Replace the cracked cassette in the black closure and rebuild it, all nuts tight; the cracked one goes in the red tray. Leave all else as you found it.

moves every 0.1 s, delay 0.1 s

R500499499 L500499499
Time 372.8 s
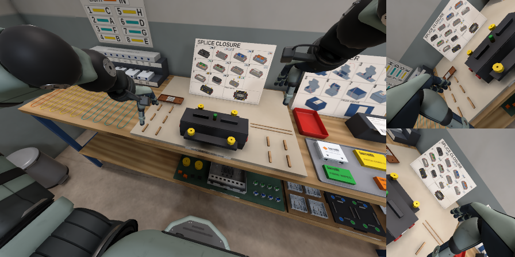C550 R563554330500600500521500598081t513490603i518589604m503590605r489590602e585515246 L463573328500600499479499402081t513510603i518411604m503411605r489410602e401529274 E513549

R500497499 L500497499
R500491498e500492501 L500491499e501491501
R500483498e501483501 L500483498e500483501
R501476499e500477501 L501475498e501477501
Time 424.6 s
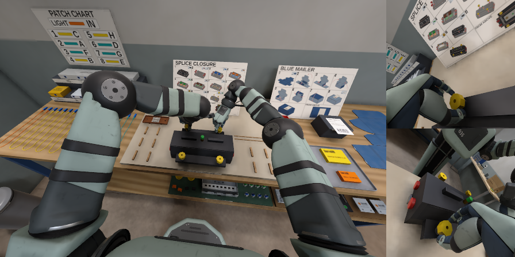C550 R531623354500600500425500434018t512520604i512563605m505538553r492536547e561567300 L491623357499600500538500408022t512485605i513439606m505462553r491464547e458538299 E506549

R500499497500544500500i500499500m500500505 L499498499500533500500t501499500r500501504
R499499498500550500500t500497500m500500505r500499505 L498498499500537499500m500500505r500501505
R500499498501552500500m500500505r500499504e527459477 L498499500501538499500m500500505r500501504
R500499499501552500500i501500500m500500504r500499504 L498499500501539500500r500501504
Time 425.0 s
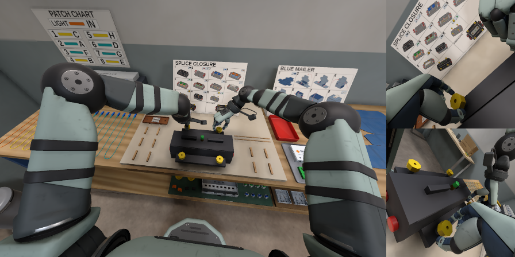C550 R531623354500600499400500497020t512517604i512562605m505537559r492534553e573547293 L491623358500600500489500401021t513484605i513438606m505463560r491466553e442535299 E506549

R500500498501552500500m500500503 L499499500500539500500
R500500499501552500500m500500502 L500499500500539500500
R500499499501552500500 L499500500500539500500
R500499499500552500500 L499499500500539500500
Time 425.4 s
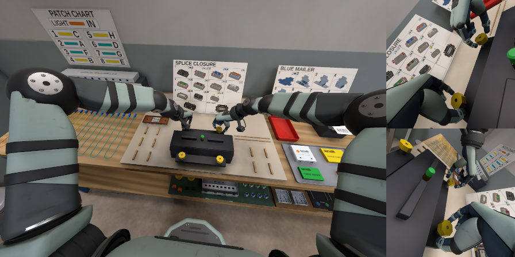C550 R531623353500600500419500559021t512516604i513563605m505537562r492534555e578538286 L491623358500600500443500418021t513484605i513438606m505463562r491466555e432537298 E506549

R499499499500552500500 L499499500500539500500
R500499499501552499500 L500500499500539500500
R500499499501552499500e461493506 L500500499500538500500
R499499499501552500500 L500500499500538500500
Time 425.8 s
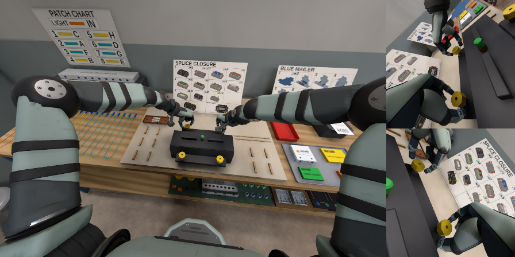C550 R532623353500600499481501598021t512516604i513563605m505537562r492534555e571531283 L491623358500600500408500461021t513484605i513438606m505463562r491466555e428541300 E506549

R499499499500552500500 L500500499500539500500
R499500499500552499500 L501499499500539500500
R499500499500547499500 L501499499500534500500
R498500498501538500500 L501500498500527500500i499500500
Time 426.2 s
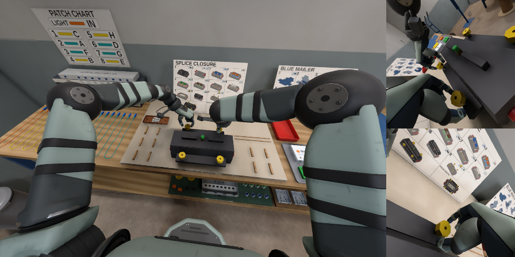C550 R532623353500600500552500585021t512516604i513563605m505537562r492534555e552532287 L491622358500600500401500516021t513484605i513438606m505463562r491466555e435547304 E506549

R499500498500523500500 L500500497500516500500
R500500498500509500500
hold
L501499498500500501500i500501499
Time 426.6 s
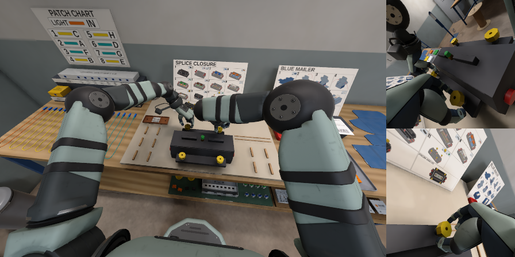C550 R532623353500600500574500567021t512516604i513563605m505537562r492534555e542537289 L491622358501600500406500535021t513484605i512437606m505463562r491466555e440551306 E506549

L501499499
R500500499
hold
Li500500501
hold
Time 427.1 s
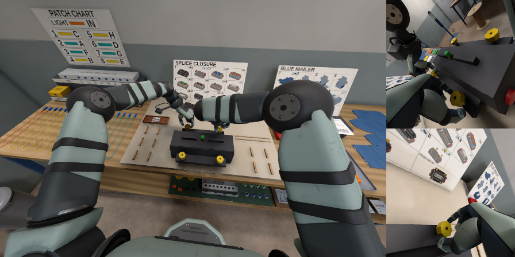C550 R531623353500600500574500568021t512516604i513563605m505537562r492534555e541537289 L491622358500600500406500535021t513484605i512437605m505463562r491466555e440551307 E506549

L501499498
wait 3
Rt501503500i500498500 L501499498t500496500i500505500
R501499499t501505500i500496500 L501500497t500495500i500507500
R501499499500499500500 L502500497500499500500t500495500i500508500
Rt500504500i500496500 Lt500495500i500502499
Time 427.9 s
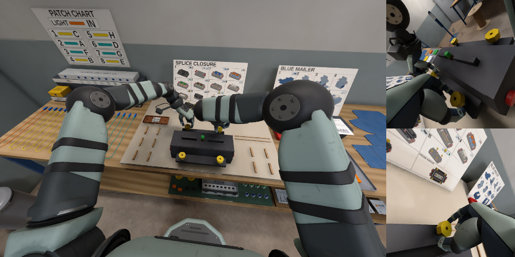C550 R531623353500600500574500568018t513519604i513561605m505537562r492534555e541537289 L491622358500600500406500535017t513481605i512440606m505463562r491466555e440551307 E506549

Rt500499500i500497500 Lt500498500
R501499499500499500500i500496500 L500500498500499500500t500495499i501509498
R501499499500497500500t500504499i500498499 L500499498500497500500t501490498i502515497m500500498r500500498
R501500498500493500500t501510498i501493498m500500498r500500498 L500499498500494500500t501486496i503519495m500500497
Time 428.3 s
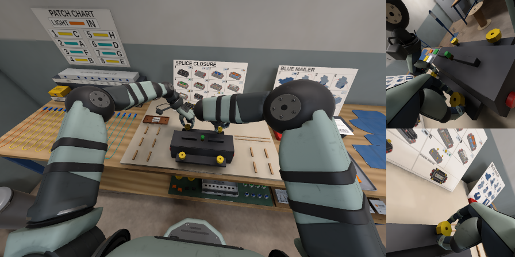C550 R532623353500600500572500569016t513519604i513558605m506537562r492534555e542536289 L491623357500600500406500533013t513479605i512442605m505463562r491466555e440550306 E506549

R500500499500480500500t501515497i501488497m500500497 L500499499500484500500r500500497
R501499499500465500500r500500497 L499499499500473500500m500500497
R501499499500454501500i502488497m500500497 L499499499500466500500t502486496r500500498e477489491
R501499499500450501500r500500498 L499499499500463500500m500500497r500500498
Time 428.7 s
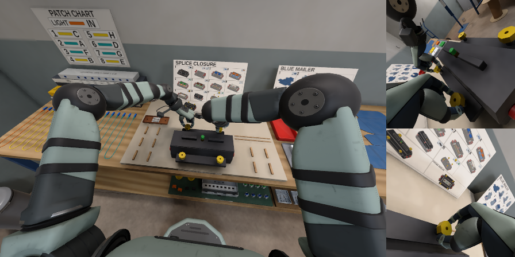C550 R532623353501600500551500586013t513521604i512557605m506537560r492534553e549533287 L491623357500600499401500512012t512478604i513443606m506463559r491466552e436547304 E506549

R501499499500448501500m500500497r500500498 L499499499501461500500
R501500499500447501500i502487496r500500498 L499498499501460500500t503486496m500500498r500500498
R500499499500447500500e544513498 L499498499500461500500m500500498r500499498
R500499499500447500500t499512496m500500498r500500498 L499499499500461500500
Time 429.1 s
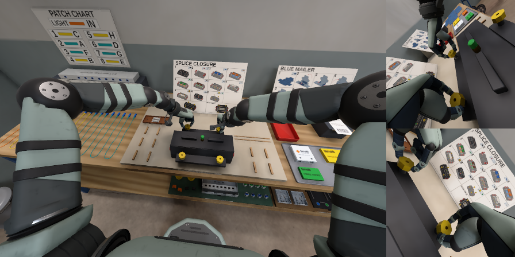C550 R531623353500600500480500598013t514522604i513557605m506537556r492534550e569530283 L491623357500600500409500459012t512478604i513443606m506463556r491466550e428542300 E506549

R500499499499447501500 L500499499500461500500i502516495m500500498r500499498
R500499499499447501500 L500498498500461500500
R500499499500447500500t499511497m500501498r500501499 L500499498500462500500
R500499499500447500500 L500499498500462500500
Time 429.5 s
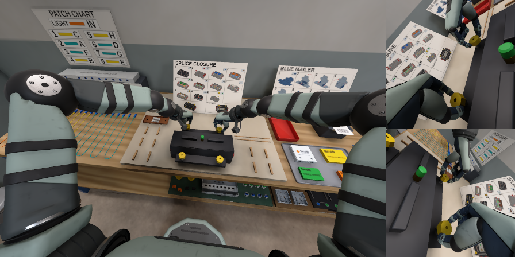C550 R531623353500600500418500558012t513522604i513558605m506537555r492534549e578538285 L491623357500600499445499416013t513479604i512444605m506463553r491465548e431537298 E506549

R500498499500447500500 L500499498500461500500t501486496m500499499r500499499
R500498499500448500500 L501499498500461500500e539502504
R500498498500448500500r500501499 L501499498500461500500
R500498498499449500500 L501499498500462499500
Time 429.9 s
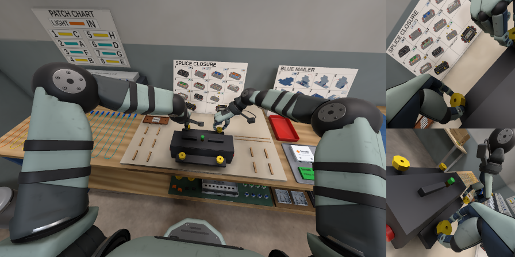C550 R531623354500600500401500485013t513523604i513558605m506538553r492535548e572550294 L491623357500600500498500400013t513479604i512444605m506462552r491464547e446535299 E506549

R500498498499455500500 L501499498500466500500
R500498498500465500500 L501499498500473500500
R500498497500480500500 L501499498500484500500t503485496
R500498497500493499500
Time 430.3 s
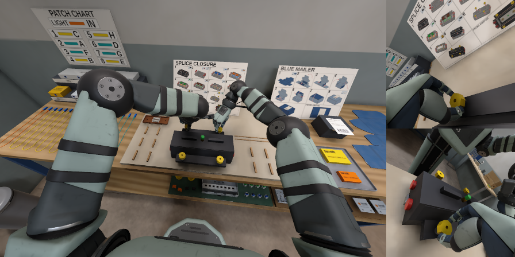C550 R531623354500600500430500428013t513523604i513559605m506538553r492536547e559570301 L491623357500600500545500410013t512479604i512444605m506462552r491464547e460538299 E506549

R501498497500499499500
hold
hold
R501499496500500500500
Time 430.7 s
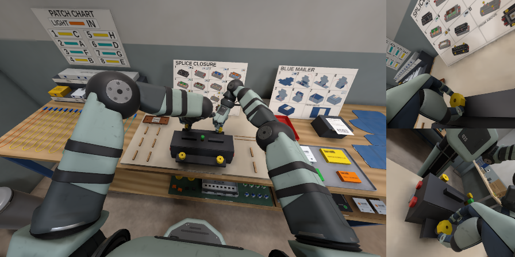C550 R531623354500600500436500423012t513523604i513559605m506538553r492536547e556573301 L491623357500600500549500413013t512479604i512444605m506462552r491464547e462539299 E506549

hold
hold
hold
R501499496500500500500
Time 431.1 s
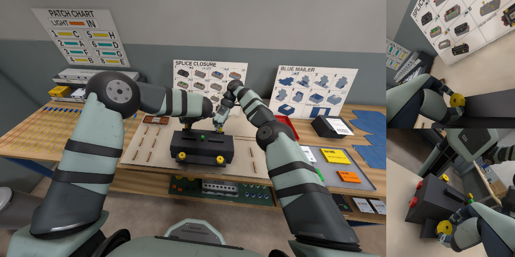C550 R531623354500600499436499423013t512523604i513558605m506538553r492536547e556573301 L491623357500600500549500413013t512479604i512444605m506462552r491464547e462539299 E506549

Lt504485496i502515496
Rt502510497i502485496r499501500
hold
Li502514496
R501499497500501500500t500505499i500493499 Lt502493499i501507499
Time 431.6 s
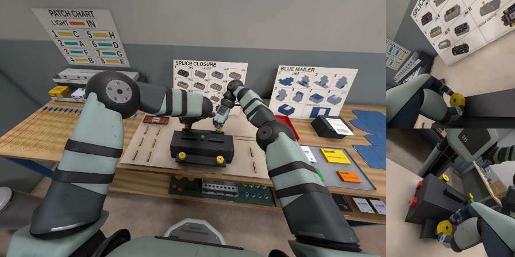C550 R531623354500600499436499423013t512523604i513558605m506538553r491536547e556573301 L491623357500600500549500413013t513479604i512444606m506462552r491464547e462539299 E506549

R501498497501502500500t499500500i500501500r501499500 Lt499500500i500500499
R501497497501502500500e503495500 Lt500501500i500499500
Rt500499500i500501500e500494499 L500500499500501500500
R500499497500501499500 Lt500501500i501500500
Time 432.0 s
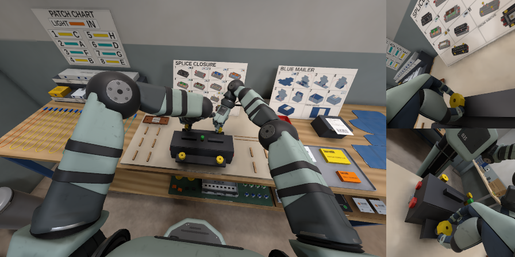C550 R531623354500600500435500424015t512522604i513561605m506538553r492536547e557571301 L491623357500600500548500413016t512480604i512441606m506462552r491464547e462539300 E506549

Rt500498500i500500499 Lt500502500i500499500
R499499497500502500500t500497500i500501500 L499499499500502500500t500505500i500495500m500500501r500500501
R499499497500504500500t500498500 L500499498500504500500m500501505r500501504
R500499498500514500500t500498500 L499499499500514500500t500502500i500497499m500502506r500501504
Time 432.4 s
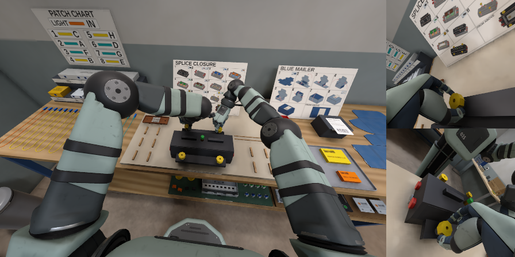C550 R531622354500600500433500426018t512520604i513562605m506538553r492536547e557570301 L491623357500600500546500411020t512483604i512439606m506462553r491464547e461539300 E506549

R501500497500529500500t500497500m500499504r500499504 L499499499500529500500m500501506r500501505
R501499497501541500500t501497500m500498506 L498498499501542500500m500500505r500501504
R500499497501548500500m500499506r500499505 L499498499501548500500i500501500r500501504
R499499498501550500500i500499500 L499498499500550500500m500500502
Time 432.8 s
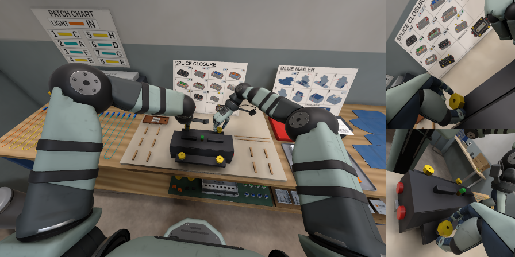C550 R531622353501600500404500471020t512517604i513562605m506536558r492534551e570553296 L491623357500600500494500400021t512484604i512437605m506464561r491466554e444535299 E506549

R500499499500550500500m500500502r500500502 L499499500500551500500
R500499500500550500500m500500502r500500502 L499500500500552500500m500500501e460515502
R500500499501550500500m500500502r500500502 L499500500500551500500
R501500499501551500500 L500500500500552499500
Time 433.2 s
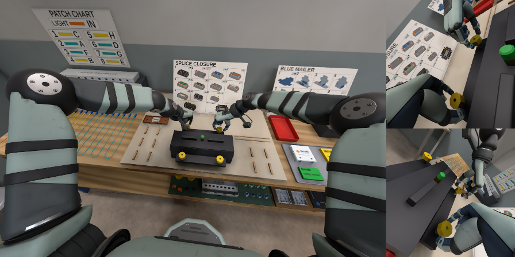C550 R531623353500600499409501542020t513517604i513562605m506536561r492534554e578540287 L491623357499600500428499430021t512484604i512438605m506464562r491466555e429539299 E506549

R501499499501550500500 L500499500500552499500
R500499499501550500500i500501500r500500501 L500499499500552500500
R500499499501550499500 L501500499500551500500
R500499499501550500500 L501501499500551500500
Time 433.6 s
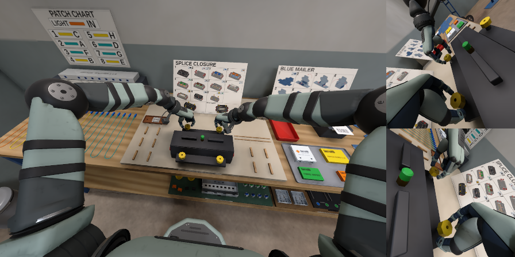C550 R532623353500600499452501588020t513517604i513562605m506536562r492534555e577534283 L491623358500600500401500489021t512484604i512438605m506464562r491466555e430543302 E506549

R500499499501550500500m500500501 L500500498500551500500
R499499499500551500500 L500500497500552500500
R499499500500551499500 L501500497500552501500
R499500499501546499500 L501500497500546501500
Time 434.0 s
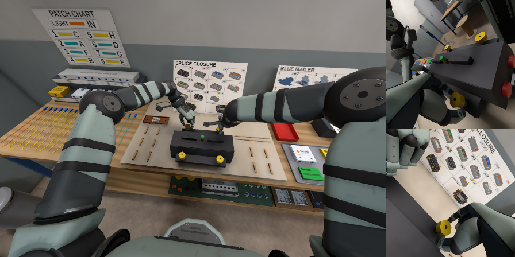C550 R532623353500600500522500597021t513517604i513563605m506536562r492534555e561530285 L491623358501600500419500559021t512484604i512438605m506464562r491466555e444554308 E506549

R499500498501539500500 L500500497500539501500
R499499498500527500500 L500499496500526500500
L500498495500512500500
R500500498500503500500 L499498496
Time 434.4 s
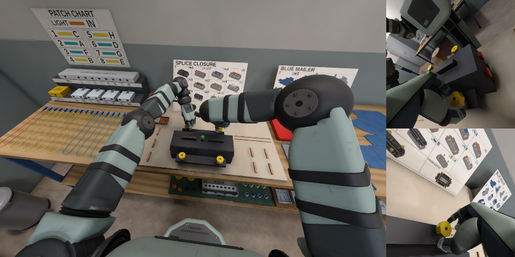C550 R532623353500600500565500576021t513517604i513563605m506536562r492534555e545534287 L492623358501600500457500590021t512484604i512438605m506464562r491466555e460571310 E506549

R500500498
hold
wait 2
R500499499
hold
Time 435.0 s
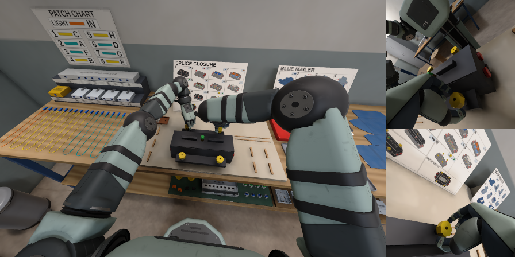C550 R531623353500600500566500575021t513517604i513563605m506536562r492534555e544535288 L491623358500600500457500590021t512484604i512438605m506464562r491466555e461573310 E506549

hold
R500499500t500502501i500496500 Lt500497500i500503500
Rt500504501i500495500 Lt500495500i500504500
R500500499500499500500i500495500 L499499497i500504500
Rt500505500i500495500 L499499498500499500500t500496500i500504500
Rt500506500i500495500 L500499497t500496500i500499500
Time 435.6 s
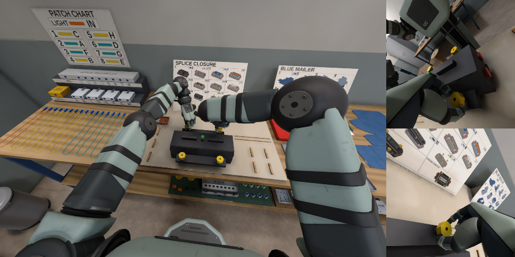C550 R531623353500600500565500576016t513519605i513558605m506536562r492534555e544535288 L491623358500600500457500590016t512481604i512441605m506464562r491466555e461573310 E506549

R501499499500499500500t500505499i500495499 L500499497500499500500t500496500
R500499499500497500500t500510497i501490497m500500498r500500498 L499499497500497500500t501500500i500502500
R500500499500494500500t501515495i502486495m500500497 L500499497500493500500t501495499i501508499m500500499
R501499499500480500500r500500497e521495499 L499499497500480500500t501489497i502513497m500500497r500500497
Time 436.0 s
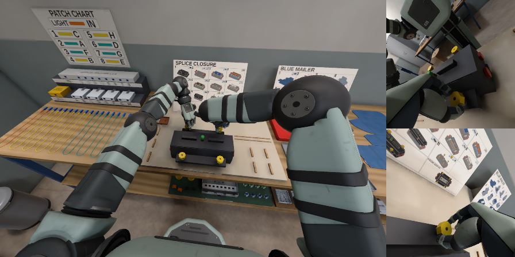C550 R531623353500600500563500577014t513521605i513557606m506536562r492534555e545535288 L491623358500600500455500589014t512478605i512440605m506464562r491466555e461573310 E506549

R501499499500465500500t501516496i502485496m500500497 L499499497500465500500t501486496i502515496
R501499499500456500500i502486496m500500497r500500498 L499498498500455500500m500500497
R501499499500452500500r500500498 L499498499500450500500t503486496m500500497r500500498
R501499499500450501500m500500497r500500498 L500498499500448500500r500500498
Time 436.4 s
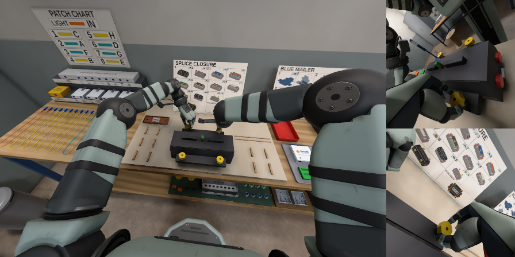C550 R531623353501600500526500597013t513521604i512556605m506537558r492534552e557531286 L491623358500600500421500562012t511477604i513442605m506463559r491466552e447558309 E506549

R501499499500449501500 L500498499500448500500m500500497r500500498
R501499499500449501500t499515496m500500497r500500498 L500498499500448500500
R501499499500449501500 L499498499501449500500m500500497r500499498
R500499499500449500500 L499498499501449500500
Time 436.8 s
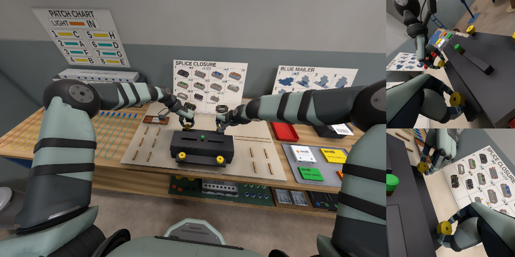C550 R531623353500600500456500590012t514522605i512557605m506537555r492534550e574532283 L491623358500600499400500492012t512478604i513442605m506463556r491466550e434543302 E506549

R500499499500449500500m500501499r500501498 L500498499501449499500e497485490
R500499499500449500500 L500498499501449499500t503486496m500499499r500499498
R501499499500449501500 L500498499500449500500
R501498499499449500500 L501498499500448500500
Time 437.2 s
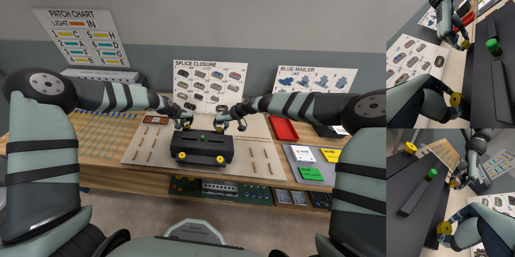C550 R531623354500600500407500537013t513522605i512557605m506537553r492535548e577540287 L491623357500600500432500427012t512477604i513442605m506463553r491465548e432536297 E506549

R500498499500449500500i503485496r499501499 L502498499500448500500
R500498499500450500500 L502498499501449500500
R500498499500451500500 L502498499501450500500
R500498498500457500500 L502499499500455500500
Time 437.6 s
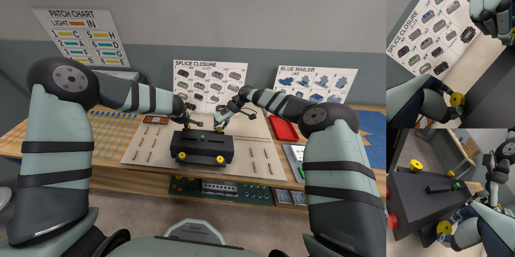C550 R531622354500600500406500465013t513522604i513558605m506538553r491536547e569555297 L491623357500600499499499400013t512478604i513443605m506462553r491464547e449532297 E506549

R500498498500465500500 L501499499500464500500
R499498498499480499500 L501499499500479500500
R499498497t499512497 L501499499500492500500
hold
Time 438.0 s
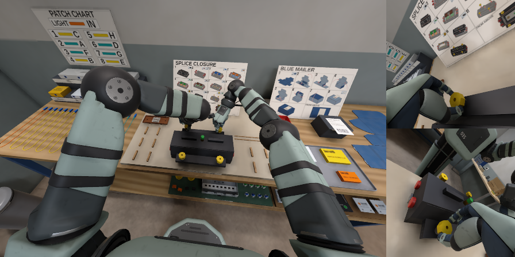C550 R531622354500600500435500424012t513523604i513558606m506538553r491536546e556573302 L491623357500600500548500412013t511478604i513443605m506462553r491464547e465536297 E506549

R500498497501500500500
Lt505485496
hold
Rt500510498i501487497 Lt503489498i501510498
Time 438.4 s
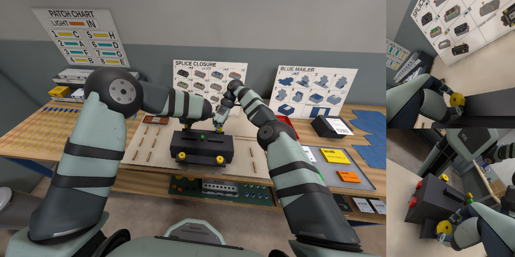C550 R531622354500600500435500424012t513523605i513558606m506538553r491536546e556573302 L491623357500600500549500413013t512478604i513443605m506462553r491464547e465536297 E506549

R500498498500501500500t500503499i500496499 Lt501496499i501503499
Rt500499500i500501500 L501499500t499500500i500499500
Lt500501500
R500499497500501500500t500499500
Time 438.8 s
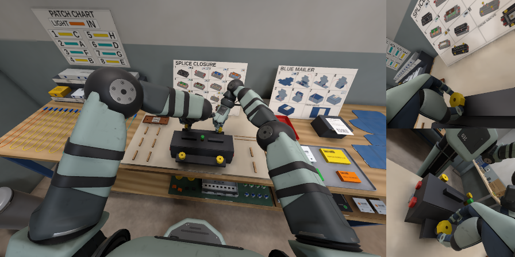C550 R531622354500600500435500424014t513522605i513560606m506538553r491536546e556573302 L491623357500600500549500413014t511479604i513442605m506462553r491464547e465536297 E506549

Rt500499500i501500500 L500499499500501500500t501501500i500499500
R500499497500502500500t500497500i500502500 Lt501503500i500497500
R500499497500503500500t500494500i500504500m500499503r500499503 L499499499500503500500i500496500
R500499496500507500500t500495500i499503499m500500505r501498505 L499500499500507500500i500498500
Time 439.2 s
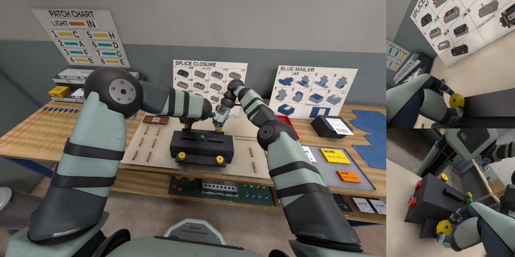C550 R531622354499600500434500425016t513521605i514562606m506538553r491536546e556573302 L491623357500600500548500412017t511481604i513440605m506462553r491464547e465536297 E506549

R500499497500520499500i499501499m500500505r501498506e522473495 L499499499500520500500t500502500m500501504r500501504e478496502
R500499497500535499500i499499500m499500505r500499505 L499499499500534500500t501501500m500501506r500502505
R500499497501544500500i500498500m499499504r500500504 L499498499500545500500m500501506r500502506
R499499497501548501500m500500503 L498499499500549500500m499500505r500501505
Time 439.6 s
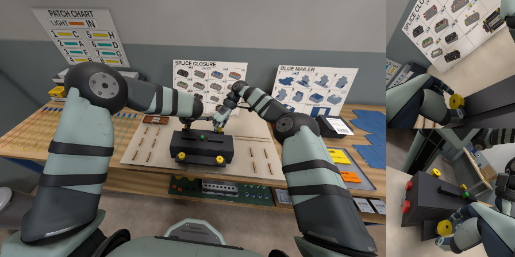C550 R531622354501600500416500446022t513516605i513564605m506537559r492534553e564561299 L491623357500600500522500402020t512483604i512438605m506463556r491466550e456533297 E506549

R500499498500551500500m500500502 L498499499500551500500
R500500499500551500500r500500501 L499499500500551500500m500500502
R500500500501550500500 L499499501500551499500
R501500499501550500500 L499500500500551499500m500500501
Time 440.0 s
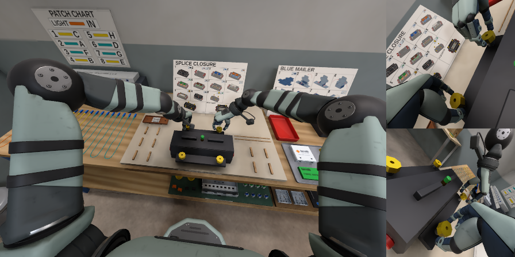C550 R531622354500600499401500515021t513516605i513562605m505537562r492534555e575544290 L491622357499600499452499412020t512483604i513438605m505464561r491467555e437533297 E506549

R500499499501550500500 L499500500500551500500
R500499499501550500500 L500500499500552500500
R500499499500550500500 L501500499500552500500
R500500499500550500500e475489500 L500500499500551500500
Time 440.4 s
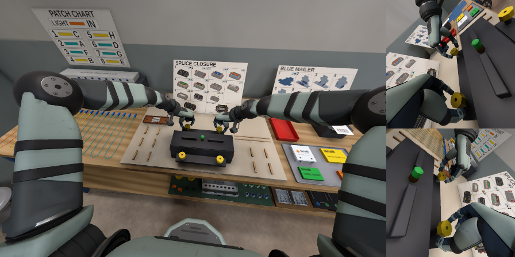C550 R531622354500600500436500577021t513516605i513562605m505536562r492534555e576534284 L491622358500600500405500468020t512483604i513438605m505464562r491467555e432540300 E506549

R499499499501550500500 L500500499500551500500
R499499499501551499500 L501500498500551500500
R499499499500551499500 L501500497500551500500
R499499499500550500500 L500500497500550500500
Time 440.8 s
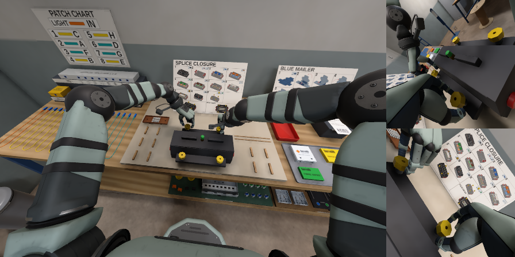C550 R532622353500600500512500599021t513516605i513562605m505536562r492534555e557530285 L491622358500600500413500549020t512483604i513438605m505464562r491467555e446556309 E506549

R499499499501544500500 L500500497500544501500e542550508
R498500498500535500500 L500500497500535501500
R499500498500521500500 L501499496500520500500
hold
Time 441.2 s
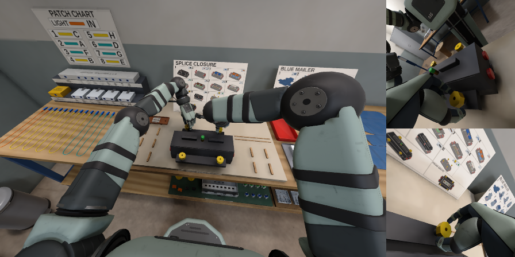C550 R531623353500600500564500577021t513516605i513562605m505536562r492534555e544535287 L491623358500600500454500589020t512483604i513438605m505464562r491467555e461574310 E506549

hold
L499498496500500501500
hold
hold
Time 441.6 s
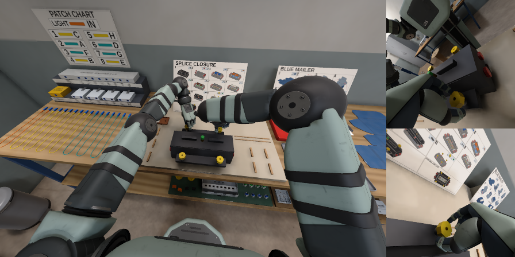C550 R531623353500600500566500575021t513516605i513562605m505536562r492534555e543535288 L492623358500600500456500590020t512483604i513438605m505464562r491467555e462575310 E506549

Rt500502500i500498500 Lt500498500i500502500e499497501
Rt500506500i500495500 L499499496500499500500t500495500i500505500
R500499498500499500500
Rt500505500i500495500 L500499497t500495500i500505500e501499500
